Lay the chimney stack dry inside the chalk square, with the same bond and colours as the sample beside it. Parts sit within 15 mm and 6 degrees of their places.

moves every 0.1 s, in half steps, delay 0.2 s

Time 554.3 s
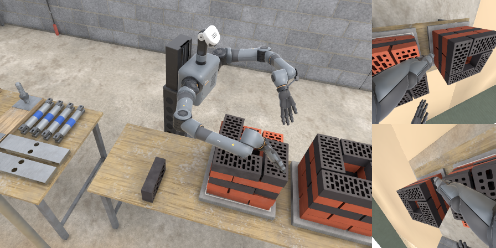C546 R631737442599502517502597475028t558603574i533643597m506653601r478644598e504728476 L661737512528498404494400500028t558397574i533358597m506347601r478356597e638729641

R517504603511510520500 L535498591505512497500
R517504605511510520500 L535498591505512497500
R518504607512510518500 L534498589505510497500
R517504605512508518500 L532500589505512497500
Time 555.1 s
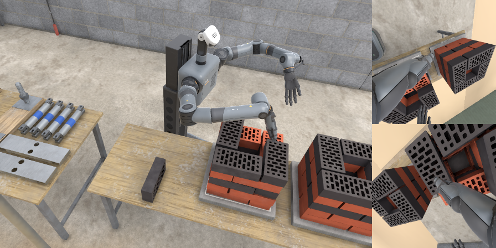C546 R638739484596527506474596492028t558603574i533643597m506653601r478644597e516721477 L674737549512505401489401494028t558397574i533358597m506347601r478356597e632735673

R513508604516510515500 L530498588505512497500
R513510602516510515500 L530500588505512497500
R511510602518510515500 L527498586505512495500
R511510604518510515500 L527498586503512495500e474488532
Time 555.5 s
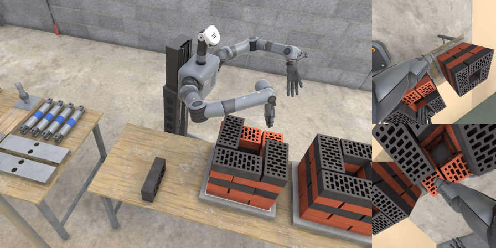C546 R641742507593538502462593505028t558603574i533643597m506653601r478644597e529718480 L680737568503508400486401492028t558397574i533358597m506347601r478356597e626735683

R509512605517510513500 L527498586503512495500
R509510603519510512500 L525500585505512495500
R509512603519510512500 L525500585505510495500
R507512603519510510500 L525500583503510495500
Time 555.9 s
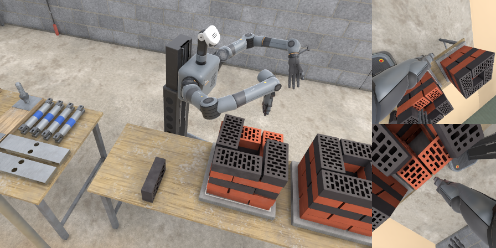C546 R643745533588548500453585523028t558603574i533643597m506653601r478644597e543716485 L687737590493512401481402490028t558397574i533358597m506347601r478356597e620733690

R507514603519510510500 L525500583503512495500
R506512601520510508500 L523500583503512495500
R504514602520510508500e546496539 L523498583503512495500
R502514602520510508500 L520498582505512495500
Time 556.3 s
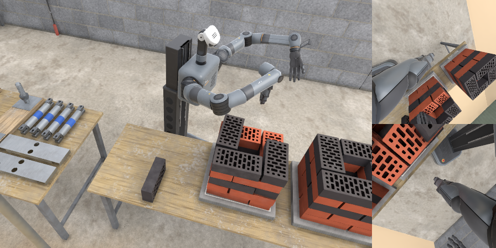C546 R644748556584555500450577539028t558603574i533643597m506653601r478644597e555715493 L692737608485514402476403489028t558397574i533358597m506347601r478356597e617732693

R503514604520510508500 L520500580505510495500
R502514602520510506500 L520500580503510495500
R502514602520510506500 L518500580503512495500
R502514602520510506500 L517500576503512495500
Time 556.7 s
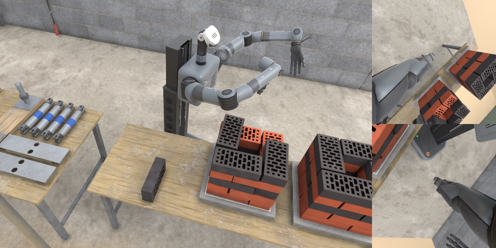C546 R645751579580560501449567554028t558603574i533643597m506653601r478644597e566715503 L696737627478518404472405489028t558397574i533358597m506347601r478356597e617732692

R503514594517510504500 L516500570501510496500
R500512584517508502500 L514500562501508496500
R498508566515506501500 L509500549503506497500
R498506548510504500500 L506500536502506498500
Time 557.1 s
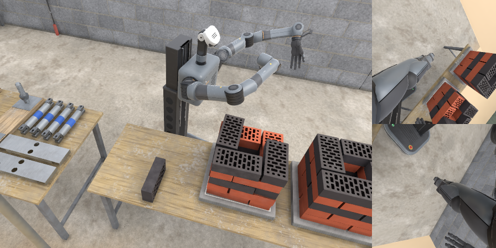C546 R646755600578562503452557566028t558603574i533643597m506653601r478644597e573716514 L700737643471520406468406490028t558397574i533358597m506347601r478356597e621733689

R499504525 L502498518
R499502506502500500500
L500500500
hold
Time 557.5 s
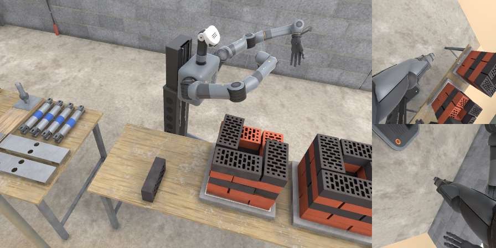C546 R646756606578562504453554570028t558603574i533643597m506653601r478644597e575717517 L701737648469521407467406491028t558397574i533358597m506347601r478356597e623733687

hold
hold
B500500499
B500500495
B500500489
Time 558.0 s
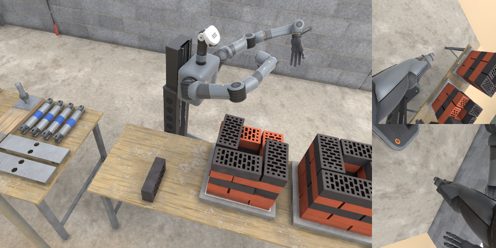C546 R645756606578562504453554570028t558603574i533643597m506653601r478644597e575717517 L701737648469521407467406490028t558397574i533358597m506347601r478356597e623733687

B500500482
B500500475
L499500496 B500500469
L499500496 B500500464
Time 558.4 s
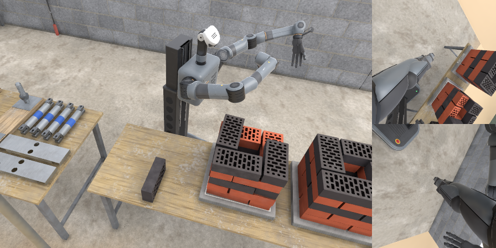C546 R645756600578562500457554572028t558603574i533643597m506653601r478644597e571717515 L703737639464521409466406492028t558397574i533358597m506347601r478356597e626733682

R500498498 L499498496 B500500459
B500500454
R500500498 B500500449
B500500445
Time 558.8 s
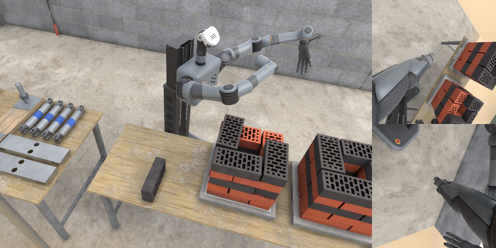C546 R644755587578562492464554576028t558603574i533643597m506653601r478644597e560717509 L705737619455521413465406496028t558397574i533358597m506347601r478356597e635733668

B500500440
L500500498 B500500436
R498498498 B500500431
B500500428
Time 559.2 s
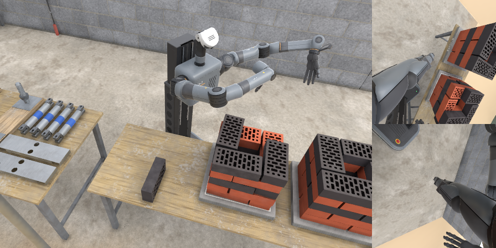C546 R638756563575562477480554582028t558603574i533643597m506653601r478644597e542717503 L704737582439521424465406503028t558397574i533358597m506347601r478356597e645733646

R498500498 L498498498 B500500424
B500500422
B500500420
B501500418
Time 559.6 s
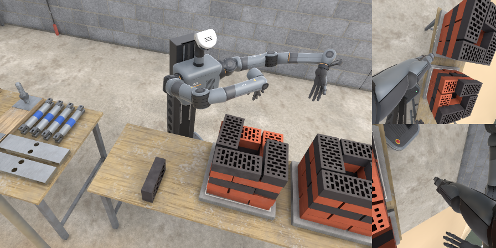C546 R628756540569562463497554584028t558603574i533643597m506653601r478644597e518717501 L696737546425521437466406509028t558397574i533358597m506347601r478356597e651733617

B501500416
B500500414
B500500414
R498498500500502500500 B500500414
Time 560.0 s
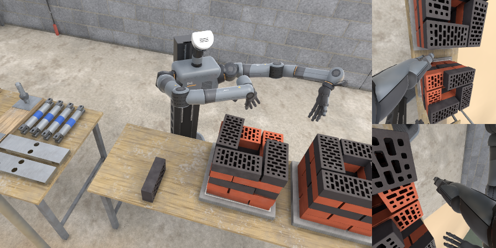C546 R608756515557562447517554582028t558603574i533643597m506653601r478644597e492717504 L676737504412521458470406517028t558397574i533358597m506347601r478356597e650733584

L498498500 B500500415
B500500415
B500500417
B500500419
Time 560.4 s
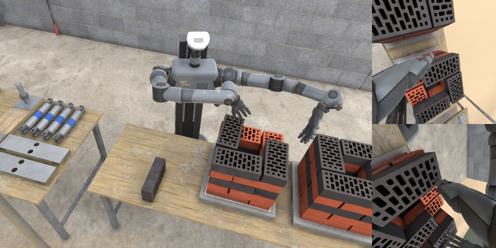C546 R582756495541562434539554575028t558603574i533643597m506653601r478644597e467717515 L645737467404521482475406525028t558397574i533358597m506347601r478356597e640733551

B500500421
B500500423
B500500426
R500500502 B500500430
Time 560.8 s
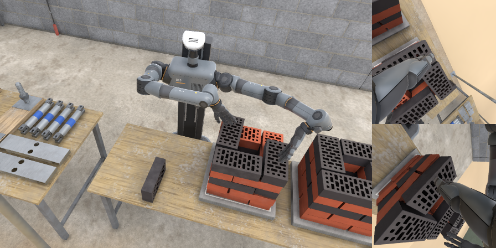C546 R550756482522562425557554561028t558603574i533643597m506653601r478644597e447717530 L603737438403521509483406530028t558397574i533358597m506347601r478356597e623733524

B500500434
B500500438
L502498502 B500500442
B500500446
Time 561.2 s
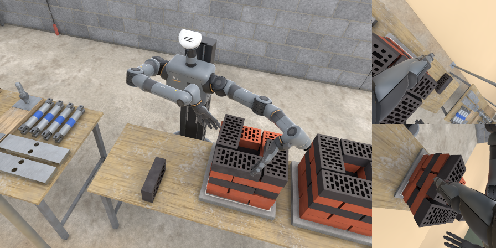C546 R525756479506562422569554548028t558603574i533643597m506653601r478644597e434717547 L567737425406521528489406533028t558397574i533358597m506347601r478356597e605733504

B500500452
R502498502 L502500502 B500500457
B500500463
R502500500500498500500 B500500469
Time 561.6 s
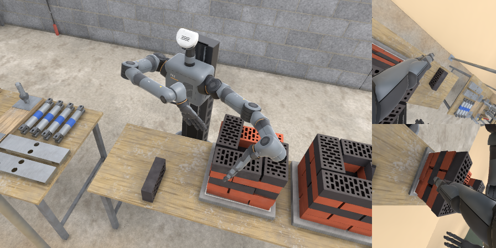C546 R507756480495562422575554539028t558603574i533643597m506653601r478644597e426716560 L543737420411521541494406534028t558397574i533358597m506347601r478356597e588733493

B500500475
B500500480
R502500502 L502500502 B500500486
L504500501 B500500492
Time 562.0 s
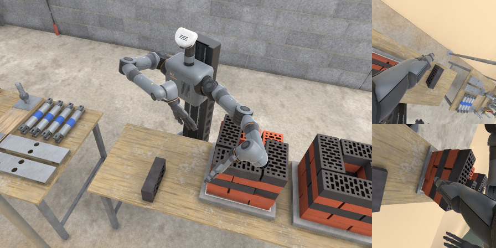C546 R496756481489562423578554532028t558603574i533643597m506653601r478644597e423717568 L526737419415521549497406535028t558397574i533358597m506347601r478356597e579733487

B500500495
R502498500 B499500488
B498500473
R496500501 L494498501 B497500456
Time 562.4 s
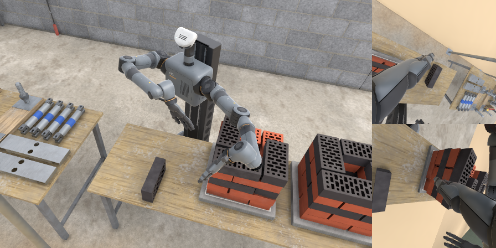C546 R494756482487562423578554530028t558603574i533643597m506653601r478644597e422717571 L522737419416521551498406535028t558397574i533358597m506347601r478356597e577733486

B496500443
R493500504 L493498504 B495500435
L497500503 B495500431
B494500430
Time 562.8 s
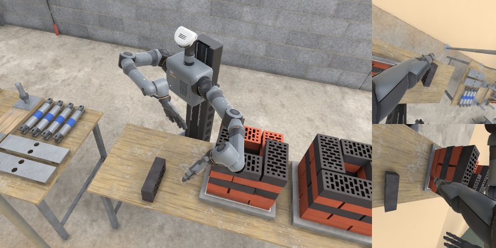C546 R478756488476562426582554519028t558603574i533643597m506653601r478644597e419717588 L497737421424521562503406535028t558397574i533358597m506347601r478356597e558733480

B494500432
B495500439
B496500450
L502498500 B497500464
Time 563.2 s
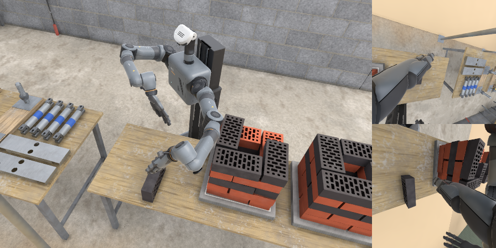C546 R454756502460562433584554500028t558603574i533643597m506653601r478644597e419717610 L458737434440521578511406533028t558397574i533358597m506347601r478356597e534733476

R503500497 B499500479
L505500497
R503500497 L505500495
L503500497
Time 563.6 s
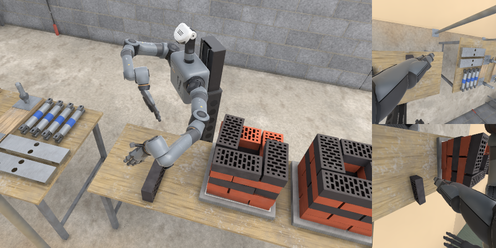C546 R447756508455562436584554494028t558603574i533643597m506653601r478644597e421717618 L445737440447521582513406532028t558397574i533358597m506347601r478356597e525733476

hold
hold
hold
hold
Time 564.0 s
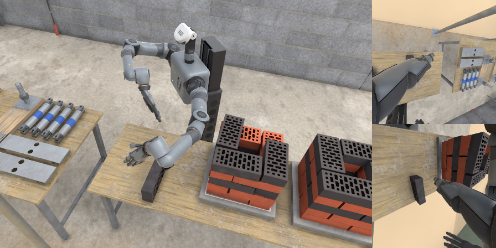C546 R448756508455562436584554494028t558603574i533643597m506653601r478644597e421717618 L447737439446521582513406532028t558397574i533358597m506347601r478356597e525733476

hold
R503514497 L505514497
R507532494 L511532493
R508552492500498500500 L512552491500498500500
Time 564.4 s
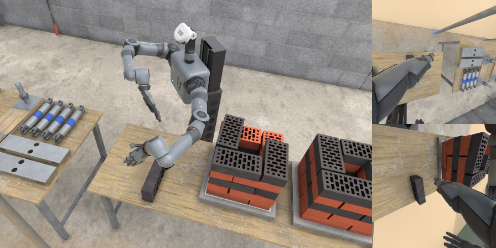C546 R448757507455562436584554494028t558603574i533643597m506653601r478644597e421717617 L447738439446521582513406532028t558397574i533358597m506347601r478356597e526733476

R506568492 L510568492
R505584495 L507584494
R502594500 L504596499
R500600500 L500602500
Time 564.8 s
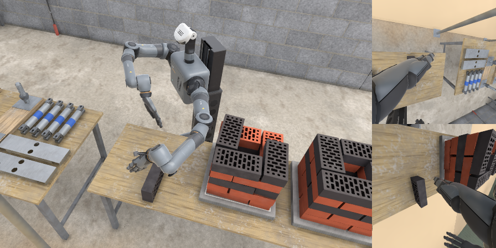C546 R450774506456562436584554495028t558603574i533643597m506653601r478644597e420723615 L449755437445520581513406532028t558397574i533358597m506347601r478356597e532738476

R500602500 L500602500
R500602500 L500600500
R500600502 L500600500
R500600502 L498600500
